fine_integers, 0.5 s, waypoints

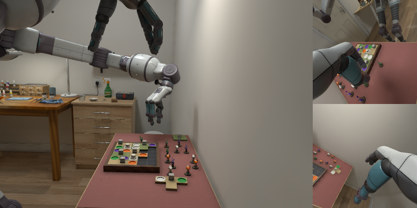R 653 -234 1214, 0 0 -100, 100 0 0, 119, tips 21 -14 152, 30 130 154, 6 130 155. L 739 262 897, 6 -8 -100, 63 78 -2, 12, tips 21 -35 153, 23 -81 155, 8 -54 93. Base. Camera 726 -764 1181, 1 98 -19, 100 -1 3
65285,-23381,121421,-22214,-22207,-5,11900,2127,-1356,15191,2995,12957,15361,573,13025,15452,73868,26155,89713,10183,28809,-773,1246,2095,-3491,15296,2328,-8137,15489,809,-5417,9255,0,0,0

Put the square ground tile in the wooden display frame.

65303,-23366,121424,-22208,-22203,5,11900,2125,-1353,15192,2996,12954,15362,572,13022,15453,84586,32142,88928,1062,29864,-151,1275,2107,-3465,15300,2262,-8209,15488,800,-5421,9269,-13,3,0
